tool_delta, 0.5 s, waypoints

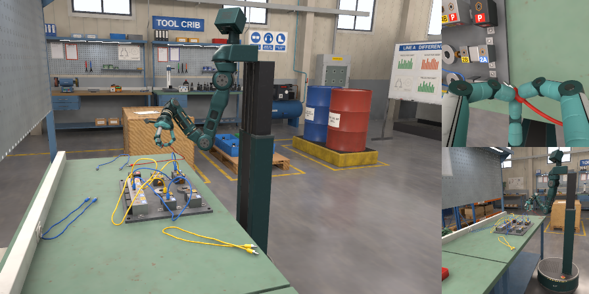R -293 415 1665, -8 93 -35, 24 36 90, 9, tips 0 -10 133, 12 7 137, -13 8 136. Base. Camera 1414, 1 24 97, 100 -2 0

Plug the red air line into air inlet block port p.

R524378489475504500491t500499501i486495488m514494489 B500500500
